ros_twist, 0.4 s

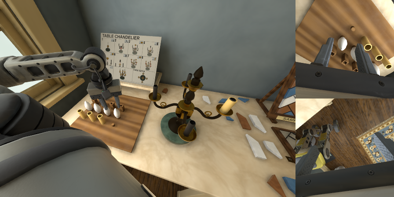R 250 -390 441, 0 0 -100, 0 -100 0, 110. L 251 355 180, 0 1 -100, -76 64 0, 44. Base. Head 36 44. Camera 106 49 510, 58 43 -69, 59 -80 0

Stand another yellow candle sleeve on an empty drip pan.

right_twist: {linear: {x: 0.000, y: 0.000, z: 0.000}, angular: {x: 0.00, y: 0.00, z: 0.00}}
right_gripper: {position: 0.110}
left_twist: {linear: {x: -0.080, y: 0.170, z: -0.126}, angular: {x: -0.01, y: 0.00, z: 0.00}}
left_gripper: {position: 0.044}
cmd_vel: {linear: {x: 0.000, y: 0.000}, angular: {z: 0.000}}
head: {pan: 0.00, tilt: 0.00}
